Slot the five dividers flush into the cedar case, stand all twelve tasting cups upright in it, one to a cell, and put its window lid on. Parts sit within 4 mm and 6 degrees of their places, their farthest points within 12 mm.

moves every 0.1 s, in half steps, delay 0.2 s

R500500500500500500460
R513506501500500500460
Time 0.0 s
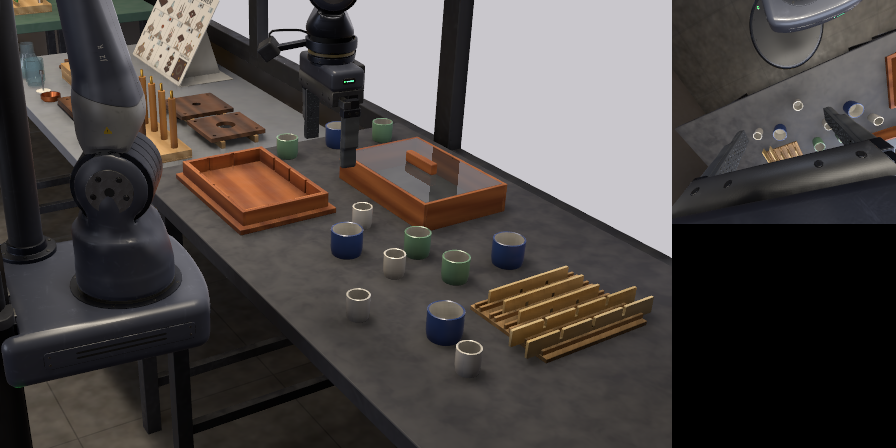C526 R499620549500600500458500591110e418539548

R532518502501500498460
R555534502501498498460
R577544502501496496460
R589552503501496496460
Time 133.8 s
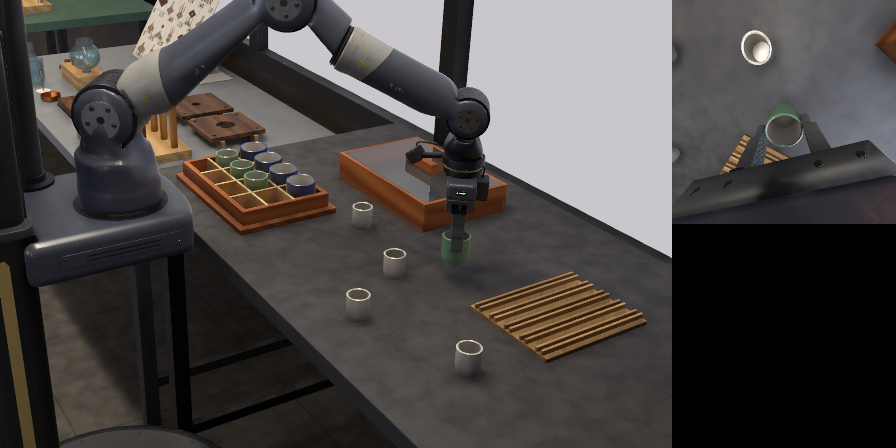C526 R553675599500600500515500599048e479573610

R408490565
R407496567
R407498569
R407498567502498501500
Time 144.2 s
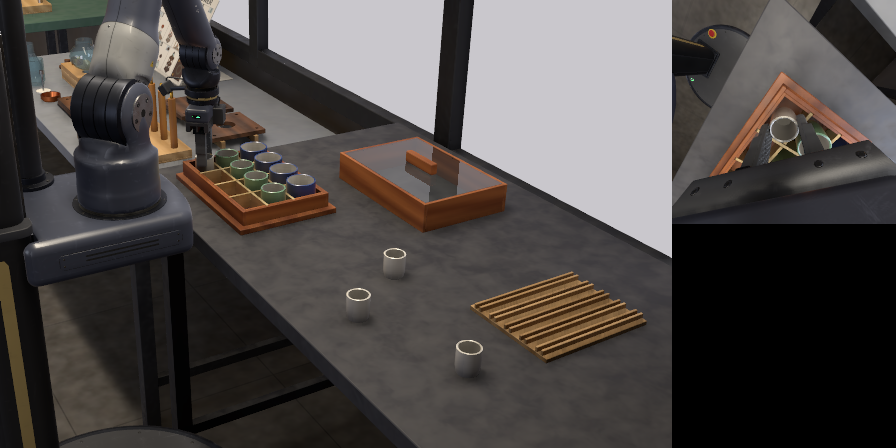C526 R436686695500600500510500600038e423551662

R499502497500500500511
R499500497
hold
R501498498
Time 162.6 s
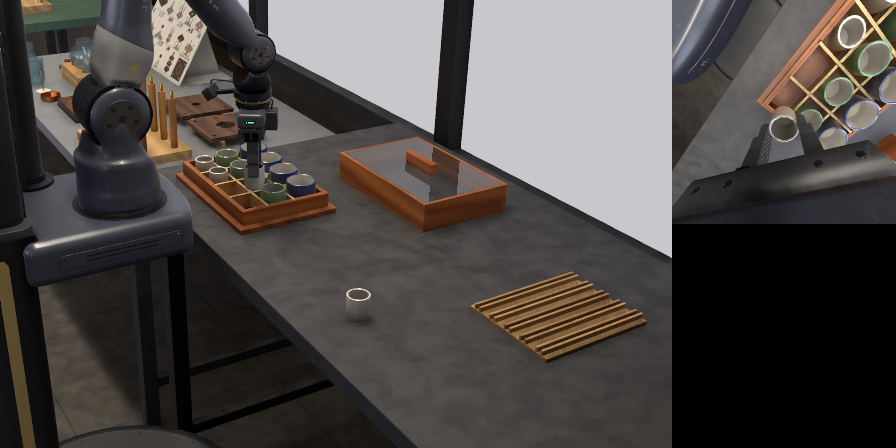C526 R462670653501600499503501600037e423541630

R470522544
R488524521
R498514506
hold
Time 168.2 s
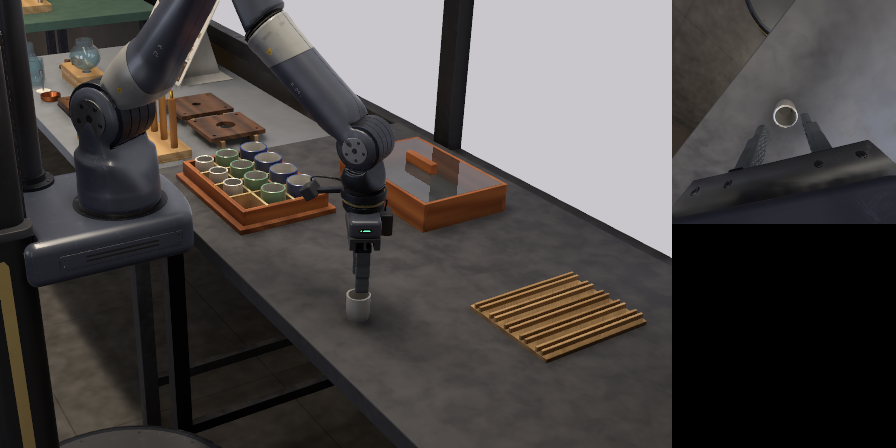C526 R512681564500600500497500600049e461561592

R497538507
R499536502
R498526499
R498512499
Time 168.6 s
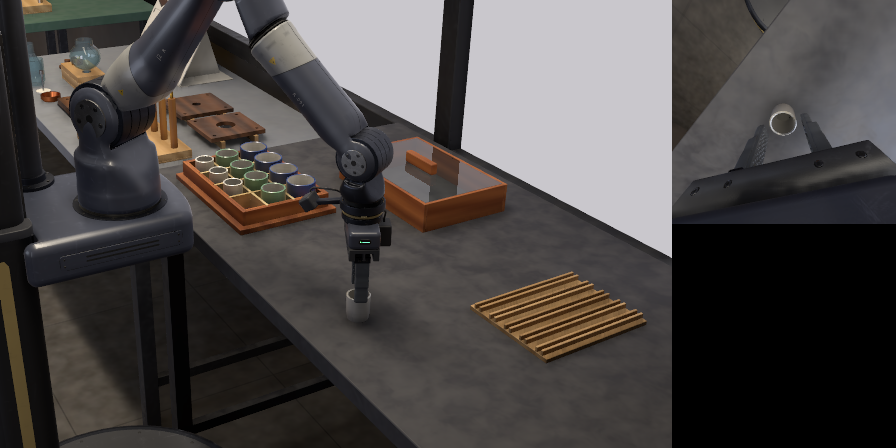C526 R512688565500600500496500600049e465564590

R497504501
hold
R499500502
hold
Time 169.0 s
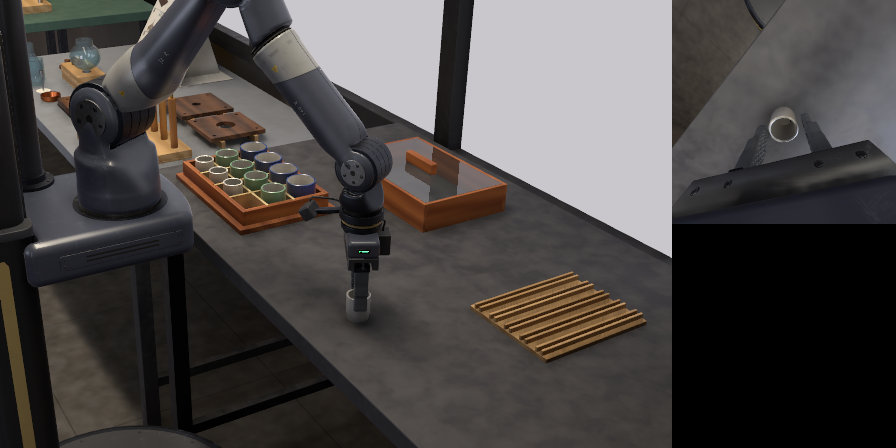C526 R512690565500600500496500600049e465565590

R500500500500500500480
hold
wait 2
R497496501
R499474502
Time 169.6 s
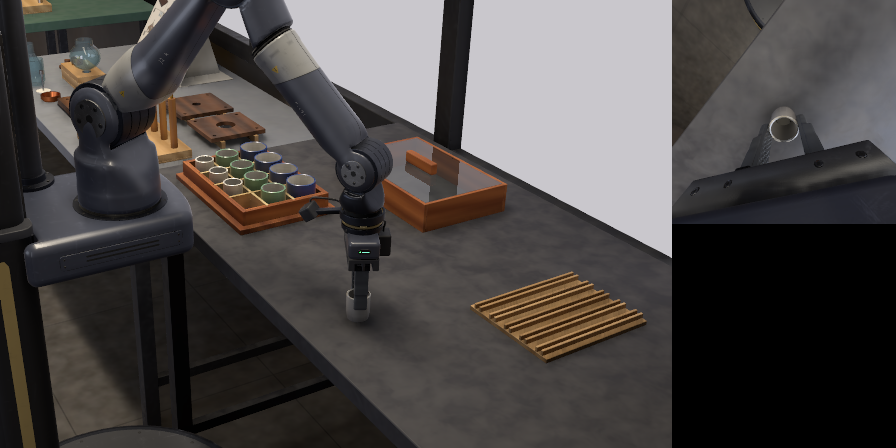C526 R512690565500600500496500600037e466566590

R499446502
R491424512500500500490
R483414528
R466434555
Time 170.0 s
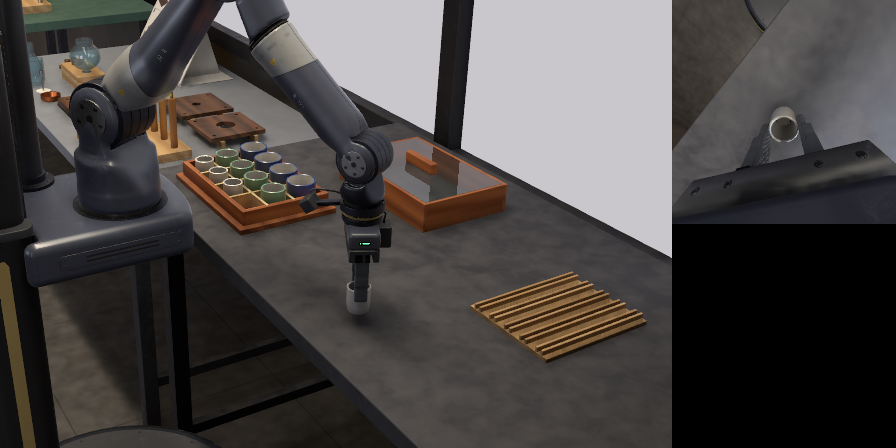C526 R512680566500600500496500600037e460560593

R452466580
R445488592
R443496596500498500500
R441498595
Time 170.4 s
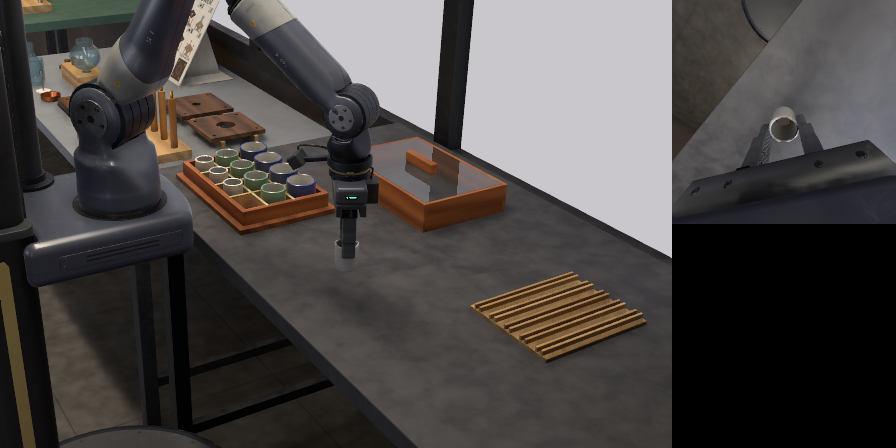C526 R504671579500600500496500600037e450550603

R442498593
R444500594
R443500596
R443500596502498501500
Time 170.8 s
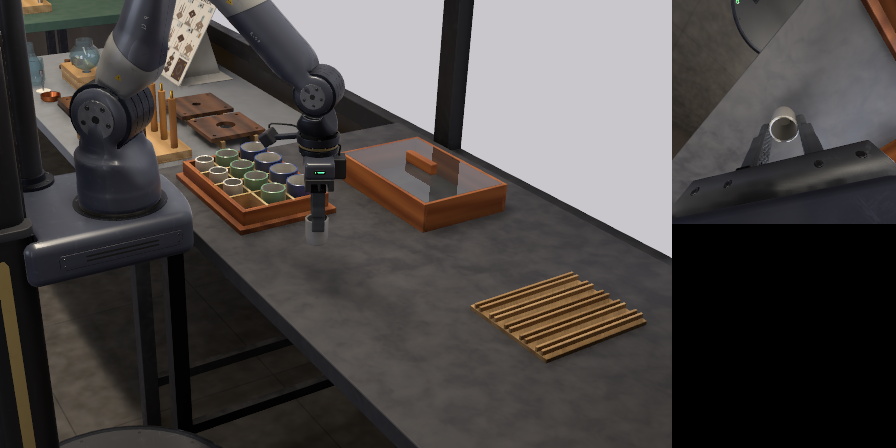C526 R490671602500600499495501600037e441545613

R443498596
R444498594
R444500594
R443500596502498501500
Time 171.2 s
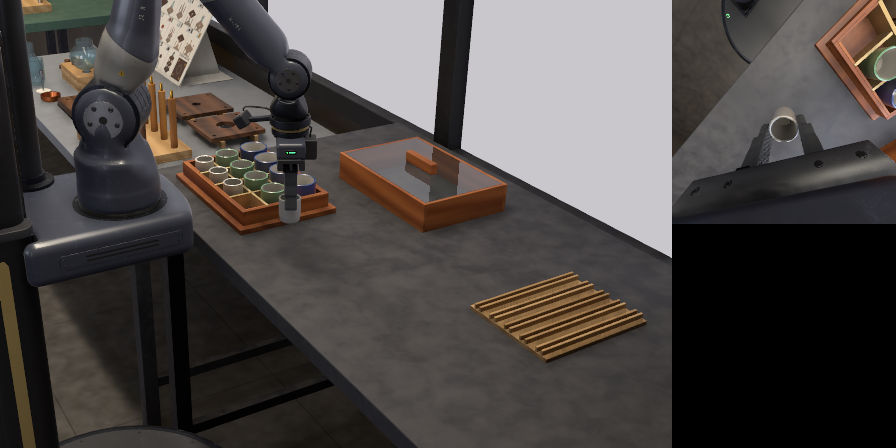C526 R480671620500600499494501600037e432542621

R443500596
R445502592
R449506587
R463516561
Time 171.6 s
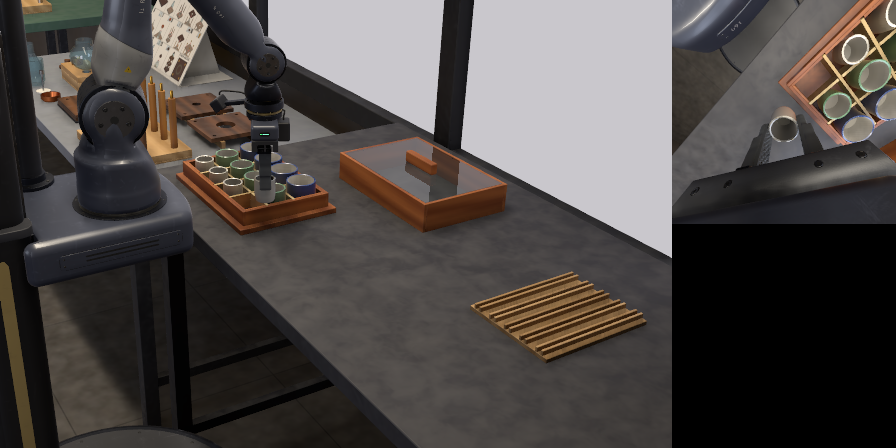C526 R466671643500600499493501600037e425541626

R483526532
R496522511
hold
hold
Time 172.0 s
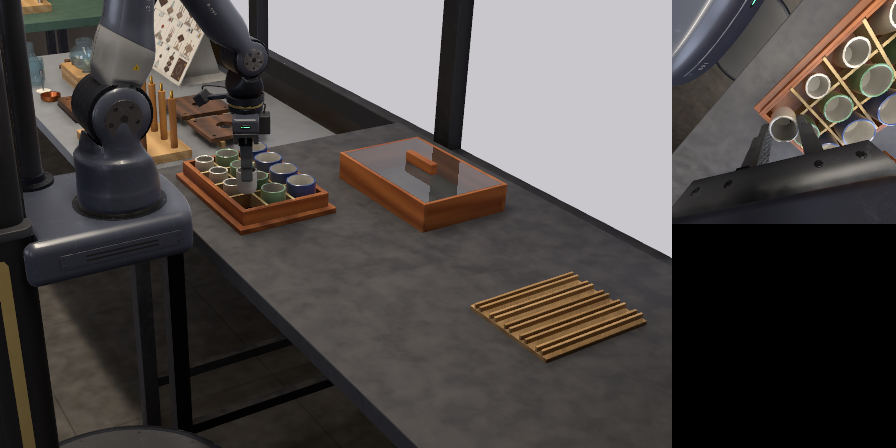C526 R461675651500600500493500600037e428542632

R501500498
hold
hold
hold
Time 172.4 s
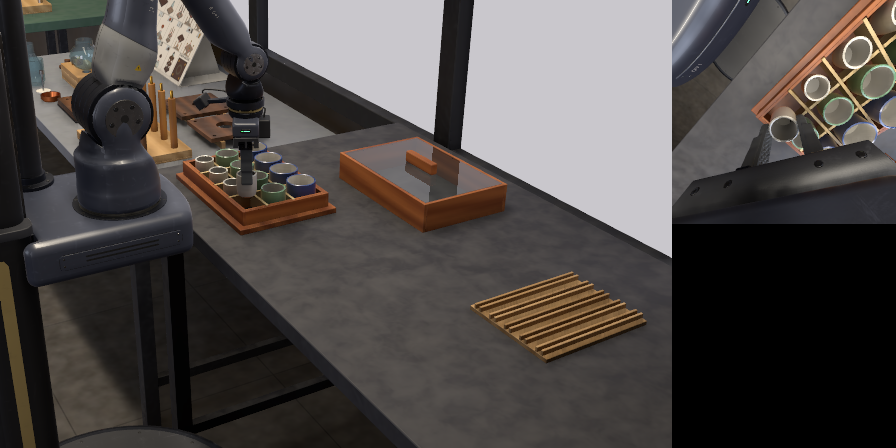C526 R461676651500600500493500600037e428542632

R500502500
R502512501
R503524499
R503536499
R501542498
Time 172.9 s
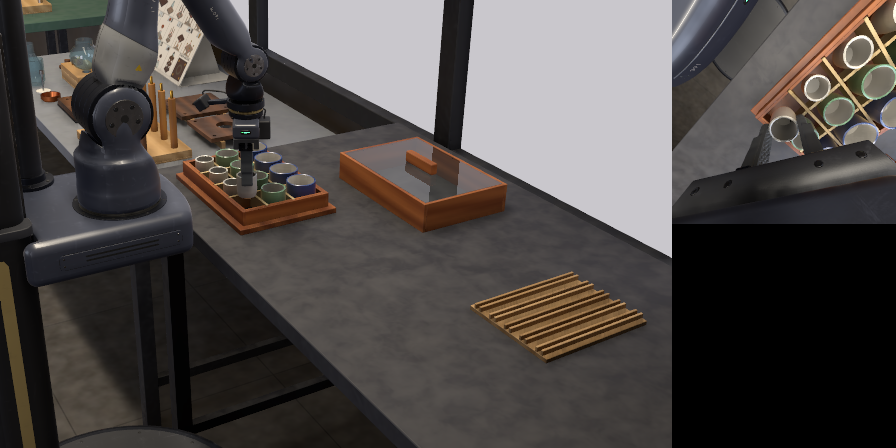C526 R461677652500600500493500600037e432543634

R500536500
R498526499
hold
hold
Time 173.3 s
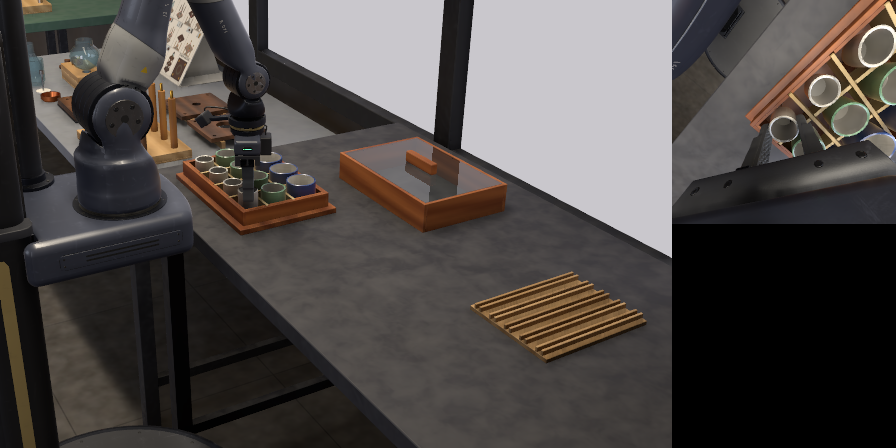C526 R461686652500600500493500600037e440547639

R501500498
hold
R501500498500500500512
hold
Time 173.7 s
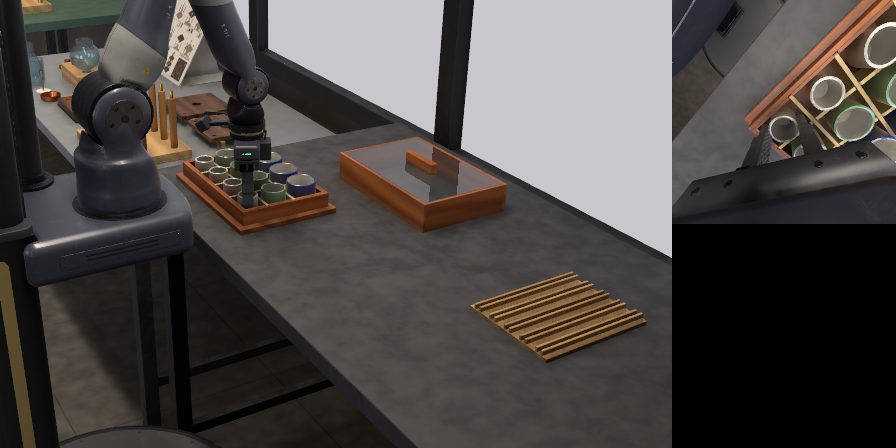C526 R461686651500600500493500600037e441547639

hold
hold
R500488500
R500460500
